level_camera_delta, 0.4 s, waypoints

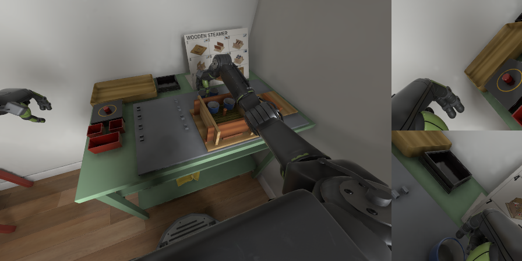R 38 457 656, 0 100 0, -56 0 83, 40, tips 15 9 124, 15 85 126, 6 43 74, -10 40 66, -21 39 59. L -525 326 343, -19 94 28, 13 30 -94, 32, tips 15 -23 125, 24 -71 125, 6 -70 125, -10 -40 66, -22 -39 60. Base. Head -19 51. Camera 519, 0 77 63, 100 0 0

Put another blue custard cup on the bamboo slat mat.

R499507500500500500501t500499500i500500500m500500501r500500501l500500501 L500500500500500500501t500500500i500499500m500499500r500500500l500500500 B500500500 E500500
